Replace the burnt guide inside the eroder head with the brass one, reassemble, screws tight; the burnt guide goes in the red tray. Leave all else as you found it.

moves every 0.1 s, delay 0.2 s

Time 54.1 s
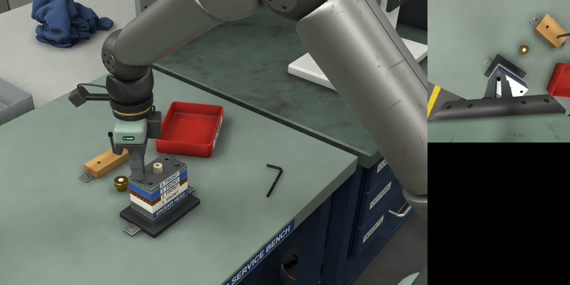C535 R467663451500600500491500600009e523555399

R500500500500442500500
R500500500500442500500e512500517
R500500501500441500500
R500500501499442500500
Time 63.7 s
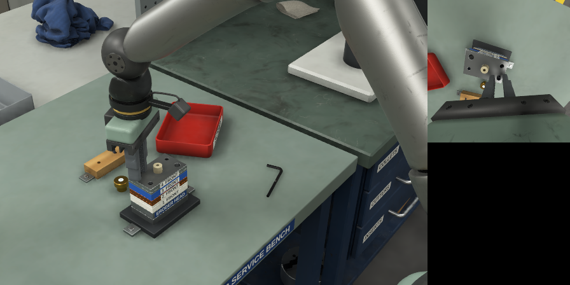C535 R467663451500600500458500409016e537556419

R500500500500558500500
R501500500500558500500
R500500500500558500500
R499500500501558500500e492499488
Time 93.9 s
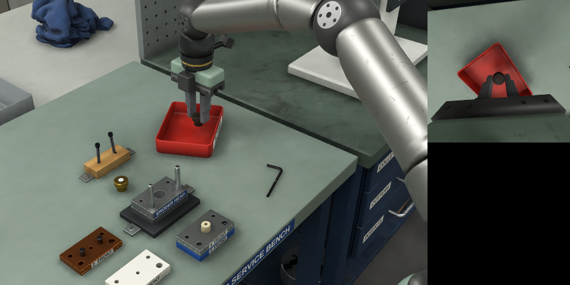C535 R492679521500600500576500435027e550596456

R500501500500500500511
hold
hold
hold
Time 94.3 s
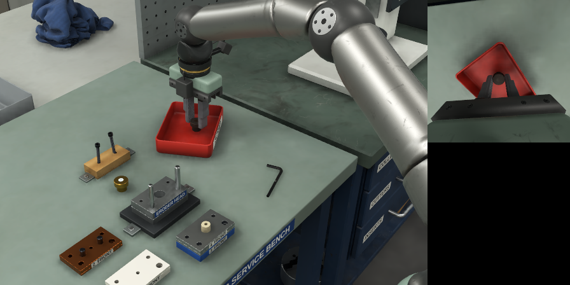C535 R491682521500600501576500435029e549598456

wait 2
R501488500
R500475500
R498464497
R494461492
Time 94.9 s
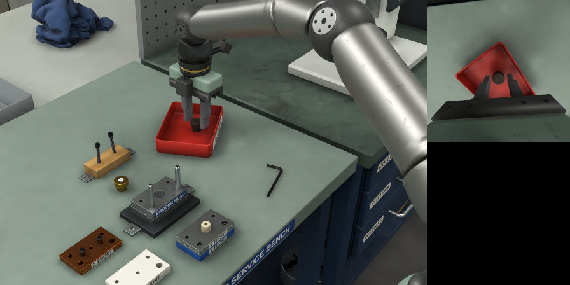C535 R491680521500600500576500435038e549597456

R486465480
R477474468500500500503e498476488
R472486460
R470496458
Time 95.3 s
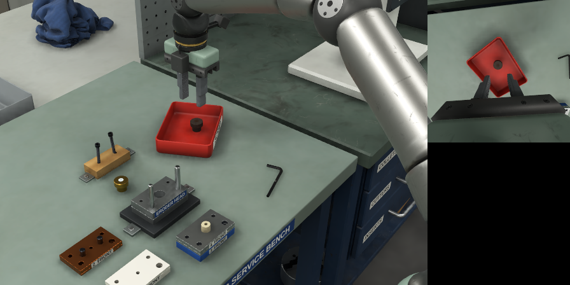C535 R488665517500600501576500435038e549588452

R469501457
R470501457499500500504
R470500457
R469500457500500500503
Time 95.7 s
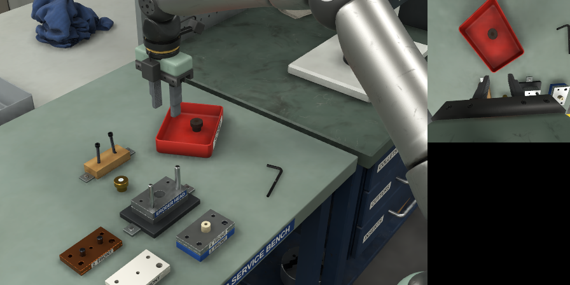C535 R475661499500600501576500435041e545579446

R470501457
R472505460
R480516472
R489527485e492512503
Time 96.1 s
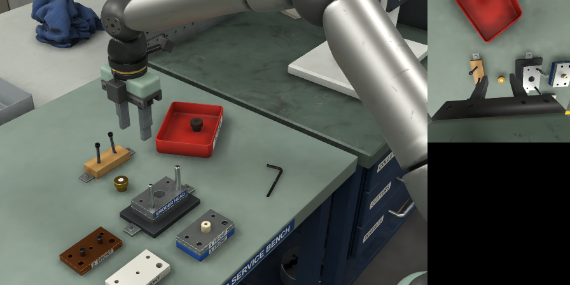C535 R461661479501600501576500435048e538575439

R496529494e496513506
R499523498
R500512500
hold
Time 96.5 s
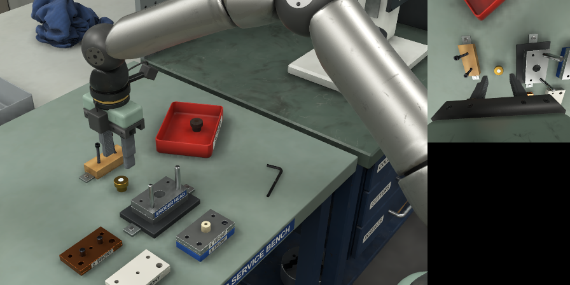C535 R455671471501600501576500435048e533579439

hold
hold
hold
R500511500500500501497
R500521500
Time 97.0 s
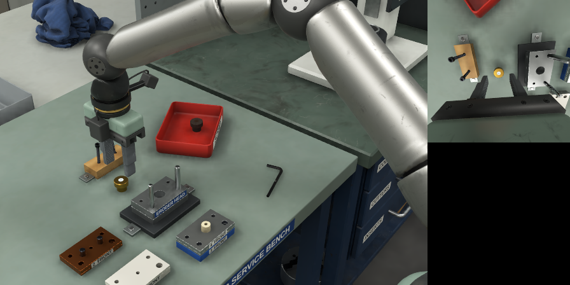C535 R455674471500600501576500435048e532580440

R500521500499500500497
R500515500
R500508500
hold
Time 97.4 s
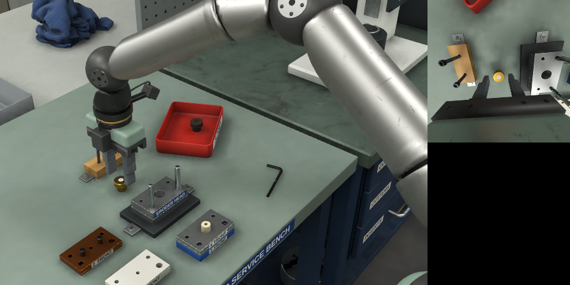C535 R455681471500600500576500435042e531583441

hold
R500500500500500500473
hold
hold
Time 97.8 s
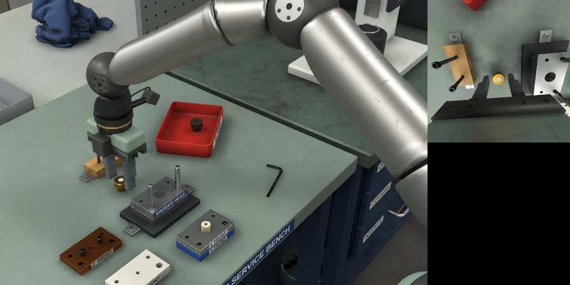C535 R455683471500600500576500435042e531584441

hold
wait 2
R500490500
R501479500
R502469498
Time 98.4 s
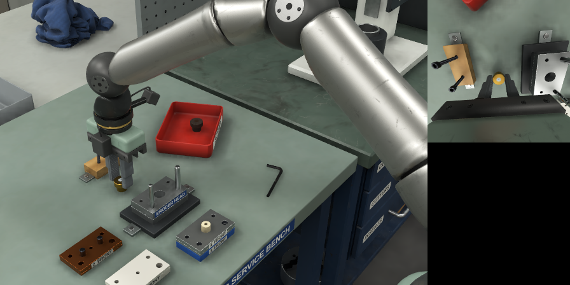C535 R455683471500600500576500435027e531584441

R504463496
R510459492
R517460487
R527472480
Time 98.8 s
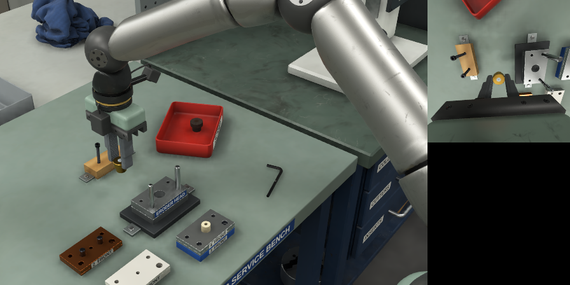C535 R457668470500600500576500435027e534577439

R533487475
R533500475
R528510478e519484492
R517520487e508497501
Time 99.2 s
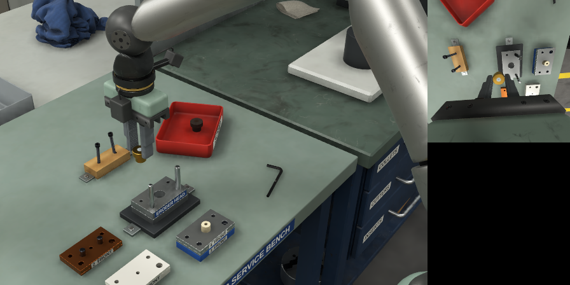C535 R469658461499600500576501435027e545563432

R506525496e498507506
R500524500e493510507
R499519500e494508506
R500510500
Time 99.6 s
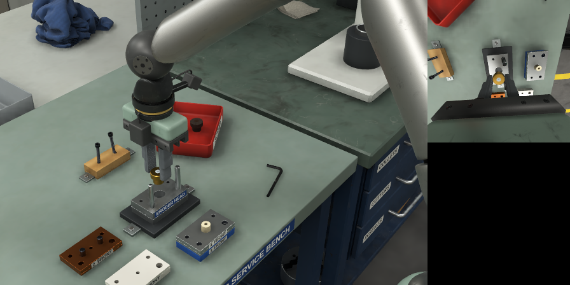C535 R475668456500600500576500435027e549560431

R500504500
hold
hold
hold
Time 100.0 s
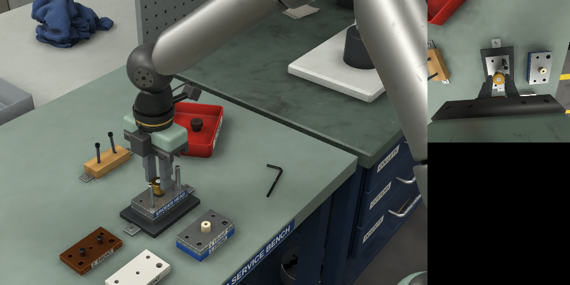C535 R475672456500600500576500435027e547562433

R500499500
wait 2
R500500500
R500502500
R500504500
R500505499
R500505499
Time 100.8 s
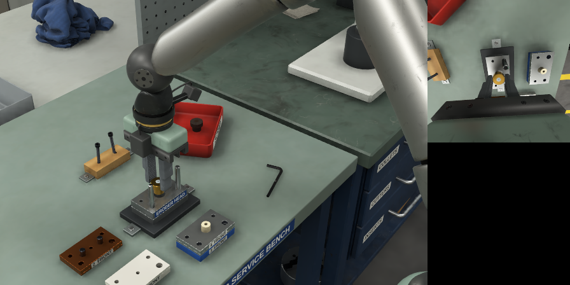C535 R475672456500600500576500435027e547563433

R500505500
R500506500
R500506500
R500506500
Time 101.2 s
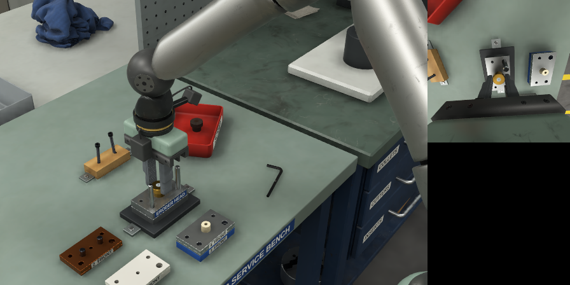C535 R475674456500600500576500435027e546563434

R500507500
R499507500
hold
hold
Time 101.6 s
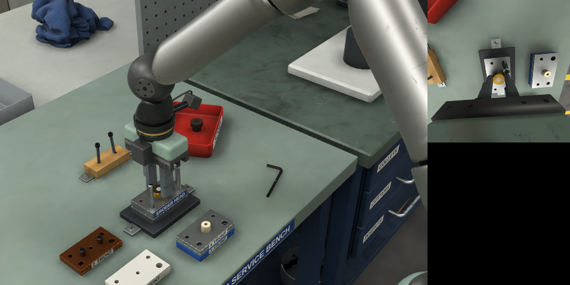C535 R475676456500600500576500435027e545564434

R500500500
hold
hold
hold
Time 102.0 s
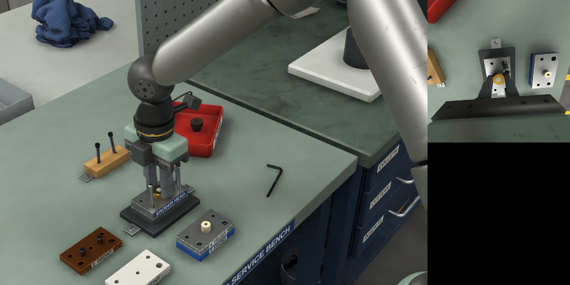C535 R475677456500600500576500435027e545565435

R499500500500500500515
hold
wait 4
R500491500
R500480499500500500503
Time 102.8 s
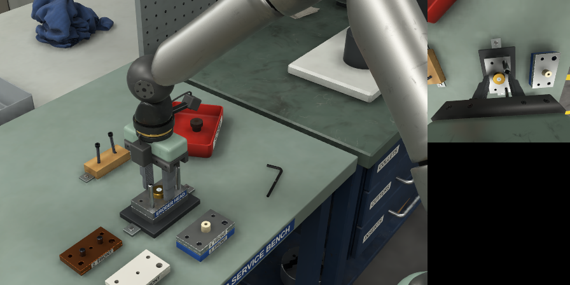C535 R475677456500600500576500435042e545565435

R500469496
R499464490500500500510
R497475475
R495490460500500500510
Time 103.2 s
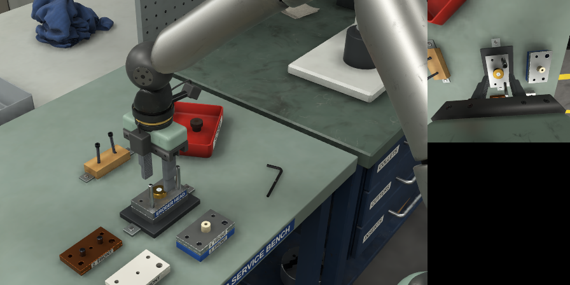C535 R475668455500600500576500435045e547561432

R493498453
R493500452500500500510
R494500453
R494502454500500500507
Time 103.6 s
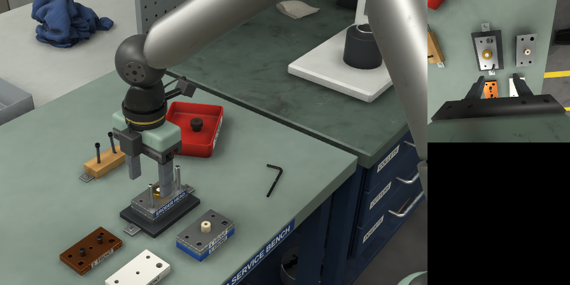C535 R473662440499600500576500435063e547554423

R494508457
R495517464
R497527479
R499533492
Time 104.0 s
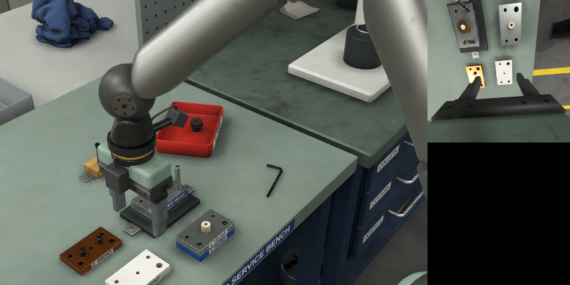C535 R470663419499600500576501435080e543551415

R500529498e486514510
R499520499
R500511501
hold
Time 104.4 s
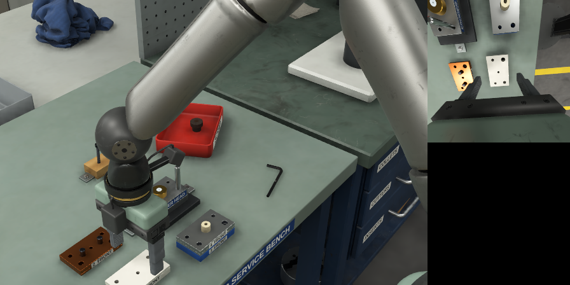C535 R469676413500600500576500435080e536556417

hold
hold
hold
R500509500500500500495
R499519500500500500492
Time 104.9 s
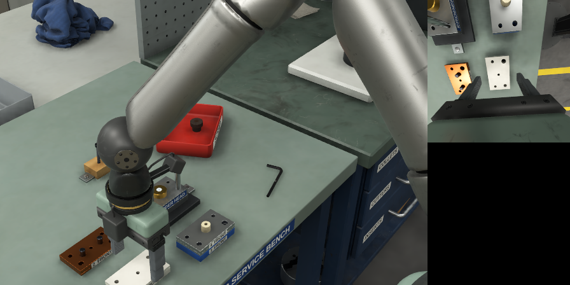C535 R469679414500600500576500435080e534557418

R499520500
R500514500
R501507500
R500502500
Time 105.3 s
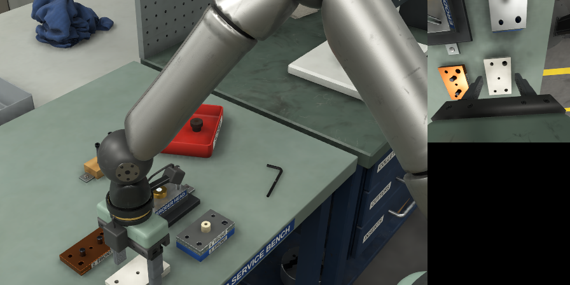C535 R469685414500600500576500435072e531560419

hold
R500500500500500500467
hold
hold
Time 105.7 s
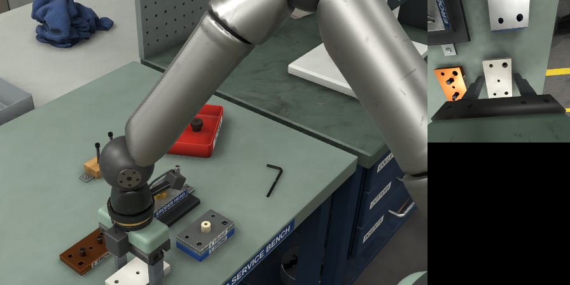C535 R469687414500600500576500435072e530561419

hold
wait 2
R500492500
R500482500
R500470500
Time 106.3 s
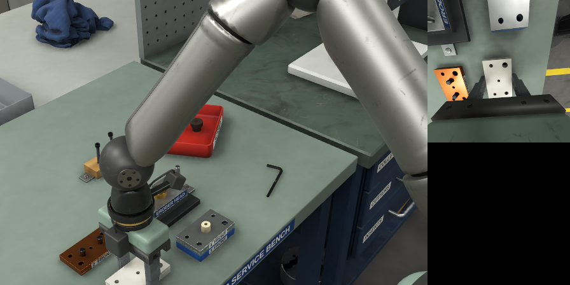C535 R469686414500600500576500435056e530561419

R500462500
R500458501
R500459505
R502469519
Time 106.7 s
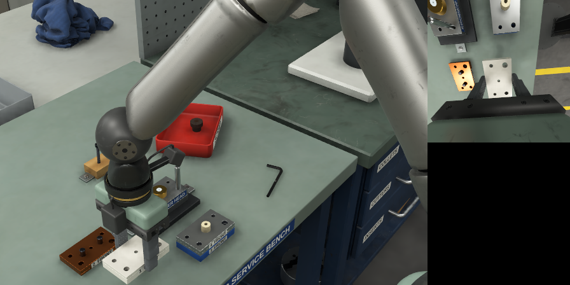C535 R469672414499600500576501435056e536555417

R505481533
R506491542
R506497544
R506500545
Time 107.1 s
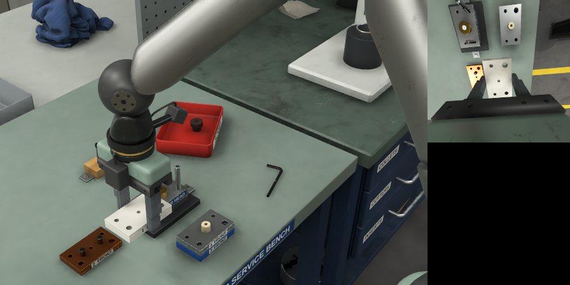C535 R471661424500600500576500435056e544550416

R506500545e507511520
R506499545
R506500542
R504503530
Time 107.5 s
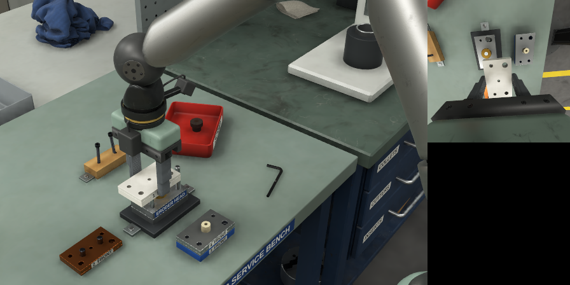C535 R473661444500600500576500435056e548554424

R502506518
R501505507
R500501502
hold
